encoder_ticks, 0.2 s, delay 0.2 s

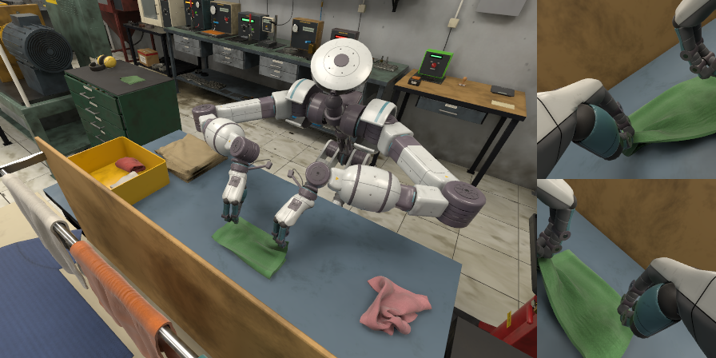R joints 117 43 -77 115 50 -72 57, 779 -46 79, 13 4 -99, 95 29 13, 0, tips 22 57 150, 32 68 154, 6 64 152. L joints 124 53 -86 124 44 -78 75, 751 146 76, 17 0 -98, -98 0 -17, 0, tips 22 -55 150, 29 -67 154, 5 -67 154. Torso joints 266. Base. Camera 1312 462 825, -65 -45 -61, -60 80 5
3379,2535,1176,3357,2614,1223,2696,0,22,57,150,32,68,154,6,64,152,3457,2650,1067,3456,2551,1166,2904,0,22,-55,150,29,-67,154,5,-67,154,266,0,0,2048

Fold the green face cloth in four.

3373,2531,1174,3390,2589,1170,2759,11,21,43,153,31,74,155,6,73,154,3457,2651,1067,3455,2551,1166,2904,0,24,-75,141,29,-50,146,6,-59,150,266,0,0,2048
